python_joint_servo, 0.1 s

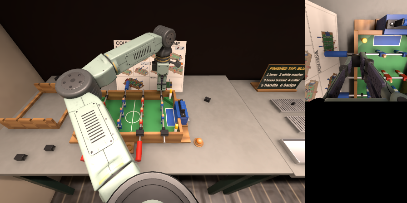R joints -41 100 81 90 79 99 39, 766 -46 120, -1 0 -100, -100 0 1, 20. Torso joints 617. Base. Head 0 46. Camera 237 0 547, 69 0 -72, 0 -100 0
arm.servo_j([-0.719, 1.752, 1.418, 1.572, 1.379, 1.723, 0.686])
arm.gripper.move(0.020)
torso.move(0.617)
base.move(0.000, 0.000, 0.000)
head.move(-0.001, 0.804)

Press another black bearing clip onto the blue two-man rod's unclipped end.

arm.servo_j([-0.724, 1.746, 1.423, 1.578, 1.388, 1.714, 0.688])
arm.gripper.move(0.000)
head.move(0.000, 0.802)
